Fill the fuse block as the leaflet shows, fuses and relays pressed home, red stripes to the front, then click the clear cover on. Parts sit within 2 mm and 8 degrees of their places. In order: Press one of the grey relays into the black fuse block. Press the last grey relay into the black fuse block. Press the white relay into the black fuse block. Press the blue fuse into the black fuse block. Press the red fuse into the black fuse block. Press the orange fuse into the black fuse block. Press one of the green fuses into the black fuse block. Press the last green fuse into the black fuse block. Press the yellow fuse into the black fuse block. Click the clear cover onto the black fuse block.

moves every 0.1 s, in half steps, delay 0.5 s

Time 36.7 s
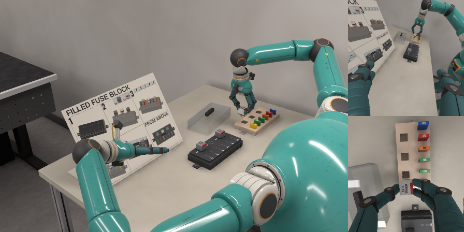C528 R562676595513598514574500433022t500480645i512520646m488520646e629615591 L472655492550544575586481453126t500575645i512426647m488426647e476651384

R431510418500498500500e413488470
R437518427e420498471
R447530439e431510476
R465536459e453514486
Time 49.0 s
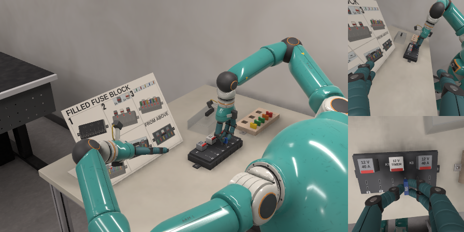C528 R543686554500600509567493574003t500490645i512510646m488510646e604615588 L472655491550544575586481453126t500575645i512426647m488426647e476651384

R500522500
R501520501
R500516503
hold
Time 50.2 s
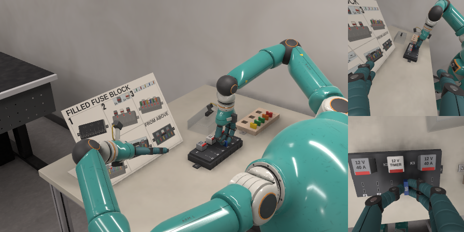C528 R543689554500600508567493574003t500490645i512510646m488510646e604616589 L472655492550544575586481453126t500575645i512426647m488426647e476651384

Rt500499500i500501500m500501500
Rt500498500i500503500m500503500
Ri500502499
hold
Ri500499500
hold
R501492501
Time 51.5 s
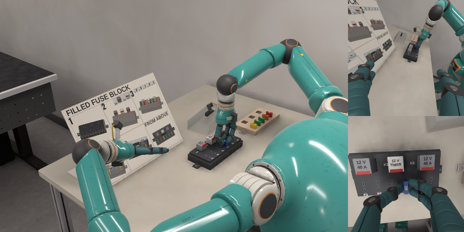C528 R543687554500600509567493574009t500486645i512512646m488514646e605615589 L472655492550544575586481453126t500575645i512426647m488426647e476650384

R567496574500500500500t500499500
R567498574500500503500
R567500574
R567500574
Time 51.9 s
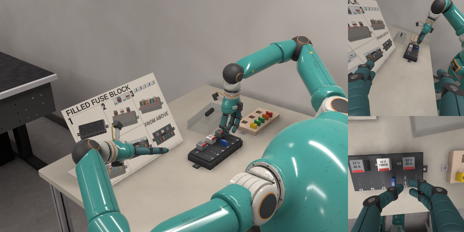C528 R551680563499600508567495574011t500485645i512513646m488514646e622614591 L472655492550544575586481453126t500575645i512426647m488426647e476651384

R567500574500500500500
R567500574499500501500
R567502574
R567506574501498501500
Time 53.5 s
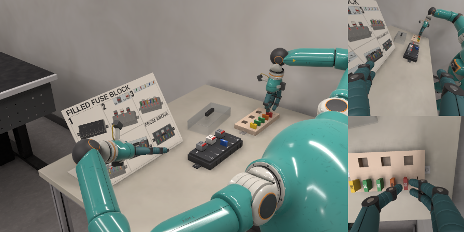C528 R598688615494600506566499575013t500484645i512514646m488514646e670626580 L472655492550544575586481453126t500575645i512426647m488426647e476651384

R501516501
R500516500
R500512500
R500506500
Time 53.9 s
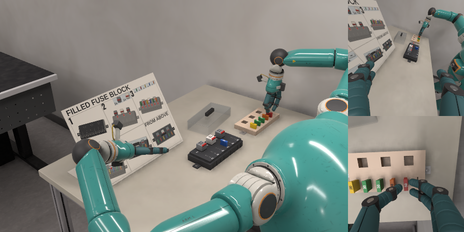C528 R598689615493600506567500574013t500484645i512514646m488514646e670626580 L472655491550544575586481453126t500575645i512426647m488426647e476651384

hold
R500502500
Rt500505500i500496500m500495500
hold
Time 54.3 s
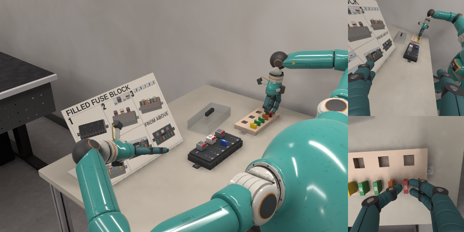C528 R598692615493600505567501574013t500484645i512514646m488514646e669627581 L472655492550544575586481453126t500575645i512426647m488426647e476651384

Rt500505500m500495500
Rt500500499m500499500
Rt500508496i500495498m500494497
Rt500516492i500489495m500488494
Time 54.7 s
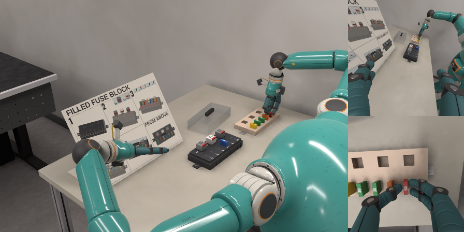C528 R598693615493600505567501574009t500486645i512513646m488513647e669627581 L472655492550544575586481453126t500575645i512426647m488426647e476651384

Rt500522489i500484493m500484492
hold
R500488500t500519490
R500470500m500484493
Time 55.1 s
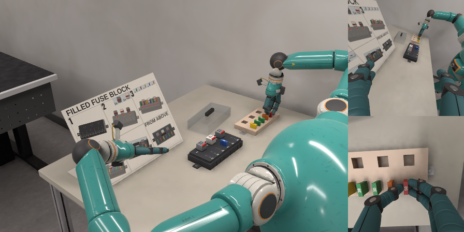C528 R598693615493600505567501574006t500488645i512511646m488511647e669627581 L472655492550544575586481453126t500575645i512426647m488426647e476651384

R491452489
R475436471501500499500
R458438452
R440454435501500499500
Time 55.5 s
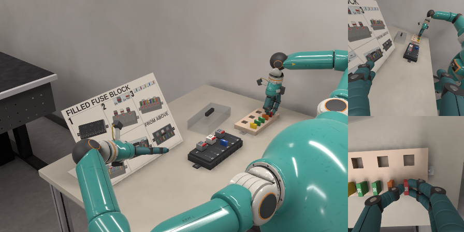C528 R598692615493600505567501574003t500490644i512510646m488510646e669627581 L472655492550544575586481453126t500575645i512426647m488426647e476651384

R430474426501500499500e452480521
R428488421
R427494420501500499500
R428502421
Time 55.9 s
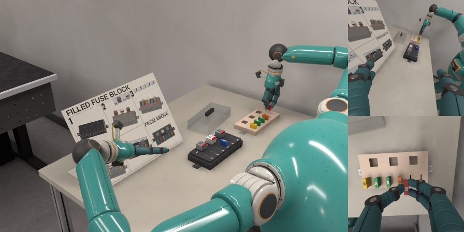C528 R593679609494600506567500574003t500490644i512510646m488510646e667625582 L472655491550544575586481453126t500575645i512426647m488426647e476651384

R426500419
R427500420500500497500e411472515
R430500420e404470508
R427500420e401476503
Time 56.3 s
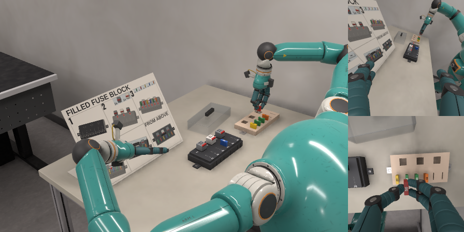C528 R578676592495600507567498574003t500490644i512510646m488510646e655621587 L472655491550544575586481453126t500575645i512426647m488426647e476651384

R427502420500500500500e397480496
R427500420501498499500e394480487
R428502419e393482479
R430508420500500500500e395488472
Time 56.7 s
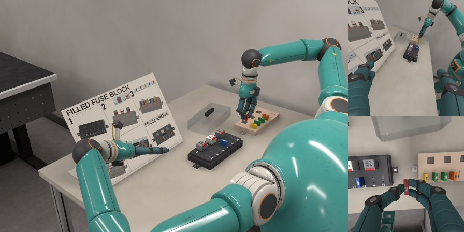C528 R561675574498600508567496574003t500490644i512510646m488510646e635615591 L472655492550544574586481453126t500575645i512426647m488426647e476650384

R433514426500500500500e403492469
R442524437i500484493
R459530456500500500500
R482534481
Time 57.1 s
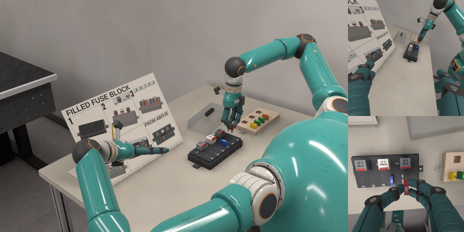C528 R545676557499600509566494575003t500490644i512510646m488510646e611611588 L472655492550544574586481453126t500575645i512426647m488426647e476650384

R496526496
hold
R500502500
hold
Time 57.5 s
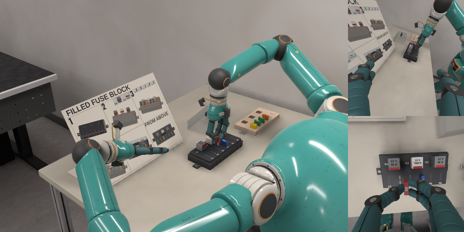C528 R533681543500600509566493574003t500490644i512510646m488510646e592611582 L472655491550544575586481453126t500575645i512426647m488426647e476650384

hold
R500502500501500499500
R499506499
R497508500501500499500
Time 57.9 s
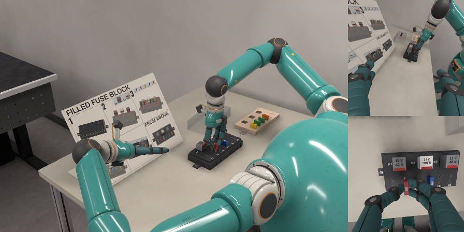C528 R532684542500600509567494574003t500490644i512510646m488510646e590613582 L472655491550544575586481453126t500575645i512426647m488426647e476650384

R500508500
R500508500
R500510500
R500508500
hold
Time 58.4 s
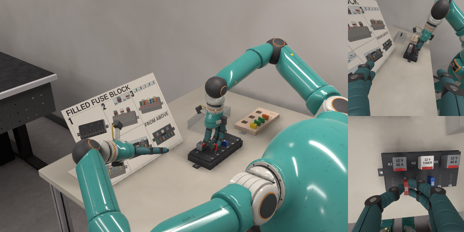C528 R532685542501600510566492574003t500490644i512510646m488510646e589613582 L472655491550544575586481453126t500575645i512426647m488426647e476650384

hold
hold
R500510500
R500520500
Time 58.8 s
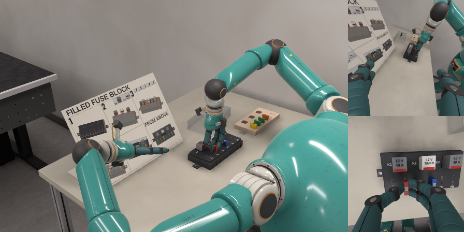C528 R532687542501600510566492574003t500490644i512510646m488510646e589614582 L472655491550544575586481453126t500575645i512426647m488426647e476650384

R500522500
R501520501
R500516503
Rt500517491i500483492
R500504500
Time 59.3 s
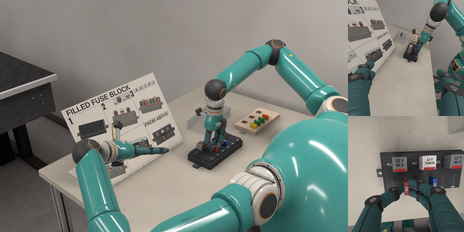C528 R532688542500600510566492574003t500490644i512510646m488510646e588614582 L472655491550544575586481453126t500575645i512426647m488426647e476650384

R500496500
R500496500
R500496500
hold
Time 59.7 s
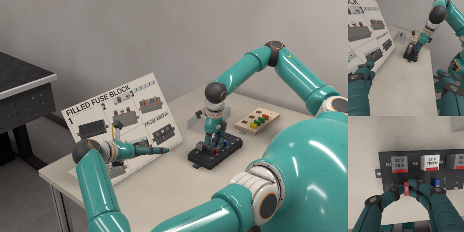C528 R532689542501599510566492574003t500490644i512510646m488510646e588615582 L472655491550544575586481453126t500575645i512426647m488426647e476650384

hold
Rt500509496i500491496m500492497
Rt500501500i500499500m500499500
Rt500499500i500501500m500501500
Rt500498500i500502500m500502500
Rt500499499
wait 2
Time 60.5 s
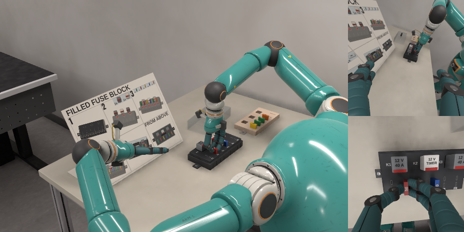C528 R532689542501600510566492574004t500489645i512510646m488510646e588615582 L472655492550544575586481453126t500575645i512426647m488426647e476650384

hold
R501490501
R503474503
R516462518e533478506
R541462544499500501500m500501500e566482521
R560470565t500499501i500501500m500502500e593490533
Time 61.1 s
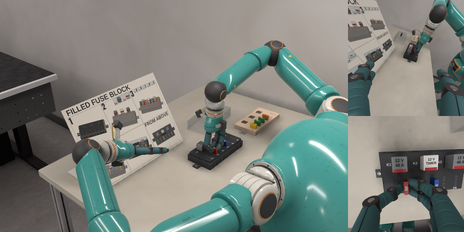C528 R532689542501600510566492574009t500487644i512513646m488512646e588615582 L472655492550544575586481453126t500575645i512426647m488426647e476650384

R569484576499500501500t500498501
R570492580499500501500i500502500
R573498580
R573500580499500501500
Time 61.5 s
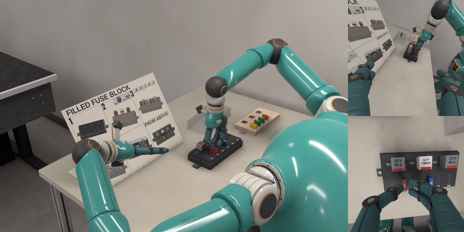C528 R534683545500600510566493574009t500487644i512513646m488512646e596611584 L472655491550544575586481453126t500575645i512426647m488426647e476651384

R572500579t500499500e605516503
R572498579e600516496
R572498579499500501500e596520489
R572500581e593520483
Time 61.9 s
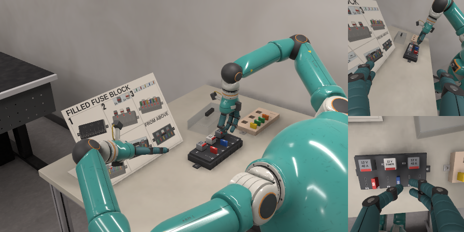C528 R550679562498600508567495574012t500485645i512514646m488514646e620614591 L472655492550544575586481453126t500575645i512426647m488426647e476651384

R572502579
R573504580501500501500
R570508580500500503500
R566518573
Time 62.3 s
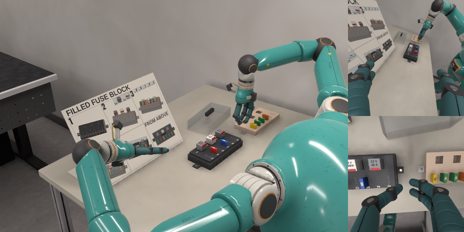C528 R566679579497600507566497575013t500484645i512515646m488514646e644618590 L472655491550544575586481453126t500575645i512426647m488426647e476651384

R555528561500500500500
R539534546
R518534522
R506524505500500500500
